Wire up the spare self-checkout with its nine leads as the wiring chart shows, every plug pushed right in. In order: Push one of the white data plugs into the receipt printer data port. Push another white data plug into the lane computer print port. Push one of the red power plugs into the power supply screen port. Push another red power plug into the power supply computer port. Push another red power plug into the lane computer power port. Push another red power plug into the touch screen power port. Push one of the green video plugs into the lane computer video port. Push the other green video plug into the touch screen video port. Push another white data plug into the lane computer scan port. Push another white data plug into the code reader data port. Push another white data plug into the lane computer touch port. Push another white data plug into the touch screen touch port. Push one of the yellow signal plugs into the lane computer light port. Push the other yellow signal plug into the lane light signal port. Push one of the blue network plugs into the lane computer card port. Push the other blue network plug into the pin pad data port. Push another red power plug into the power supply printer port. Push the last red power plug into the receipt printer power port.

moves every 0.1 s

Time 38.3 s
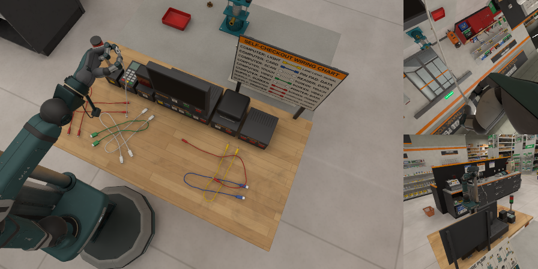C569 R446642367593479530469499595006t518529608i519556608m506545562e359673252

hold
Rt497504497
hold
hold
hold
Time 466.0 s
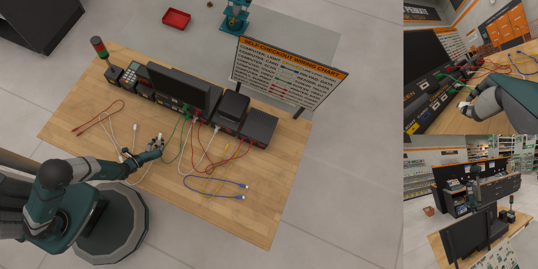C569 R449792354519534592598500480003t516535624i516561626m507545563e387694291

B492500500
B478500501
R499499500 B462500502
B450500504
B443500504
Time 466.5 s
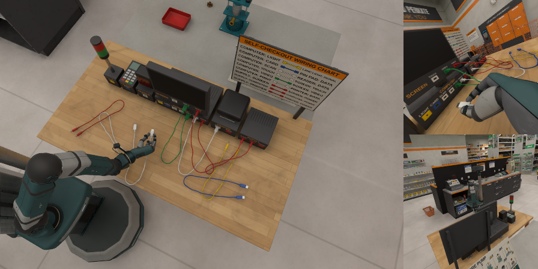C569 R437792361519534592598500480003t516535624i516561626m507545563e375694298

B440500504
B441500504
B448500504
B460500503
B475500501
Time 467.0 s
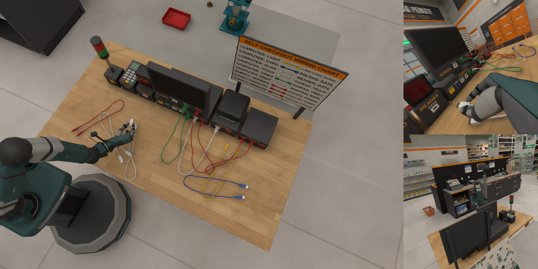C569 R410792374518534592598500481003t516535624i516561626m507545563e350694310

hold
hold
hold
hold
hold
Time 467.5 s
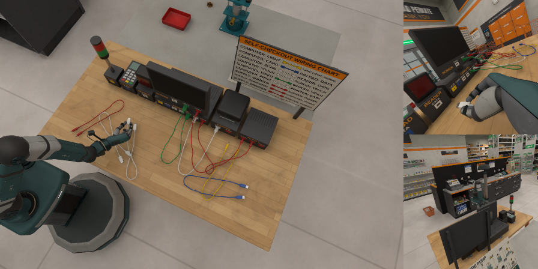C569 R408792375518534592598500481003t516535624i516561626m507545563e348694311

hold
R508500497500501500500
R517500494500503500500
R530500490500505500500
R539500487500507500500
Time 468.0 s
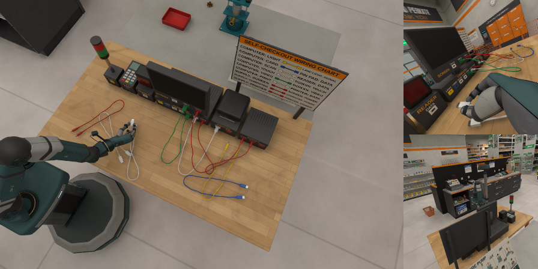C569 R415792373521534592597500477003t516535624i516561626m507545563e350695310

R546500485500508500500
R549500484500508500500t502509498i501490497
R548500483500508500500t502511497i501488496
R545500484500507500500t502512496i501487495
R535500486500505500500t501514495i502486495
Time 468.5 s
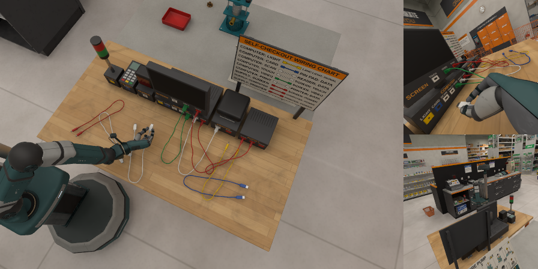C569 R439792366532534588594500465003t517535625i515560626m507545563e358700307

R524500490500504500500t501516495i502485495
R512499494t501516494i503484494
Rt501511496i502488496
Rt500507498i501492498
hold
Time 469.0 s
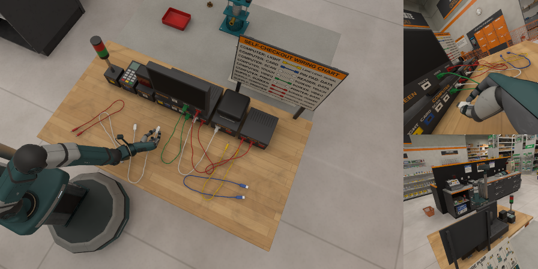C569 R445792364535534587593500462003t517534624i516560625m507545563e360701306

B499500501
B490500504
B475500508
B460500513
B454499516
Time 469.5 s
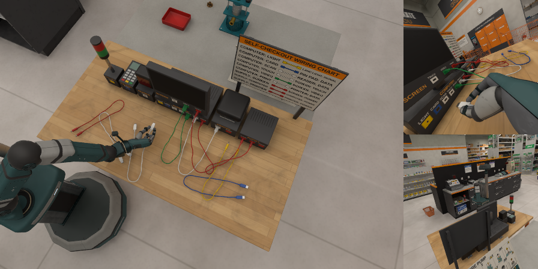C569 R436792370534534588593500464003t517534625i515561626m507545563e352701311

B457499516
B469500511
B484500503
R502501499500500500500 B487500497
B475500491
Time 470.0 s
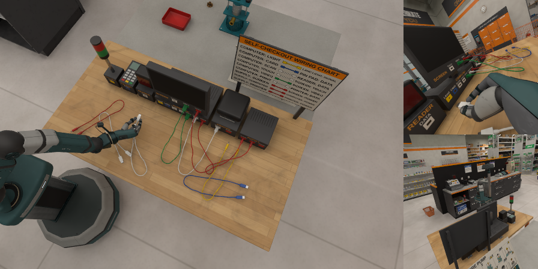C569 R421792380531534589594500467003t517534625i515561626m507545563e338701318

B460500487
B453500485
B458500485
B471500489
hold
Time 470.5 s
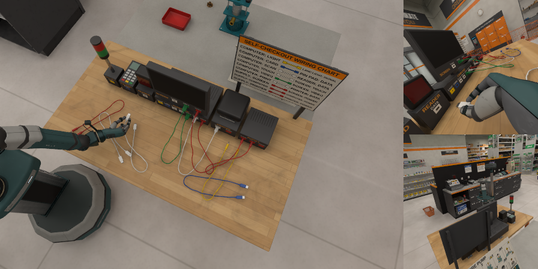C569 R406792382535534587593500463003t517534625i515561626m507545563e321702323

R501501499
Rt499508498
hold
hold
hold
